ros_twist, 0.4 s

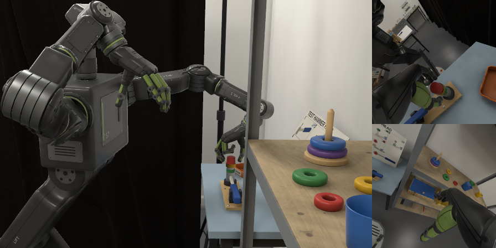R 270 -221 424, 0 0 -100, 100 -1 0, 96, tips 15 -12 123, 21 106 124, 4 106 125, -13 107 122, -28 104 102. L 427 334 115, 0 1 -100, 100 5 0, 46, tips 15 -16 124, 24 -77 126, 6 -77 125, -10 -40 66, -22 -40 59. Base. Camera 591 -1173 636, -21 94 -25, 98 22 1

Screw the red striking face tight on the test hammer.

right_twist: {linear: {x: 0.000, y: 0.001, z: 0.000}, angular: {x: 0.00, y: 0.00, z: 0.00}}
right_gripper: {position: 0.096}
right_thumb: {thumb_x: 0.000, thumb_y: 0.000, thumb_z: 0.000}
right_index: {index_x: 0.000, index_y: 0.000, index_z: 0.000}
right_middle: {middle_x: 0.000, middle_y: 0.000, middle_z: 0.000}
right_ring: {ring_x: 0.000, ring_y: 0.000, ring_z: 0.000}
right_little: {little_x: 0.000, little_y: 0.000, little_z: 0.000}
left_twist: {linear: {x: -0.001, y: 0.001, z: 0.000}, angular: {x: 0.00, y: -0.01, z: 2.05}}
left_gripper: {position: 0.047}
left_thumb: {thumb_x: 0.000, thumb_y: 0.000, thumb_z: 0.000}
left_index: {index_x: 0.000, index_y: 0.000, index_z: 0.000}
left_middle: {middle_x: 0.000, middle_y: 0.000, middle_z: 0.000}
left_ring: {ring_x: 0.000, ring_y: 0.000, ring_z: 0.000}
left_little: {little_x: 0.000, little_y: 0.000, little_z: 0.000}
cmd_vel: {linear: {x: 0.000, y: 0.000}, angular: {z: 0.000}}
